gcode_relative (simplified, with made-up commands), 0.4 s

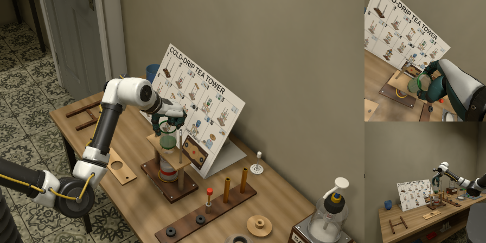R 513 -471 234, 0 0 -100, 90 -44 0, 47, tips 15 16 124, 23 78 125, 6 78 125, -10 43 56, -22 41 51. Base. Camera -324 -979 1148, 65 36 -67, 48 -88 0

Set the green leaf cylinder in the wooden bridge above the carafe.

G91 G1 X0.3 Y0.7 Z-18.6 A-0.6 B0.3 C0.0 S31.8
